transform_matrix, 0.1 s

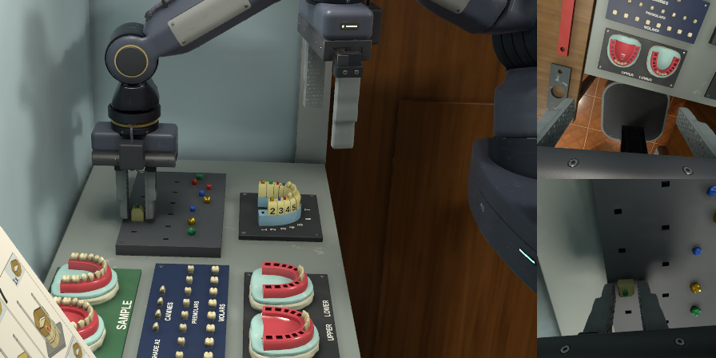R 632 -204 35, -1 0 -100, -98 18 1, 24. L 451 96 275, 0 0 -100, 0 -100 0, 110. Base. Camera 686 934 580, -19 -90 -40, -98 19 4
right matrix: -0.177 -0.984 -0.006 0.632 -0.984 0.177 0.002 -0.204 -0.001 0.006 -1.000 0.035; gripper: 0.024
left matrix: 1.000 0.000 -0.002 0.451 0.000 -1.000 0.001 0.096 -0.002 -0.001 -1.000 0.275; gripper: 0.110
base: 0.000 0.000 0.000

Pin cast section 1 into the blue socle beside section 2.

right matrix: -0.178 -0.984 -0.005 0.632 -0.984 0.177 0.002 -0.204 -0.001 0.005 -1.000 0.034; gripper: 0.020
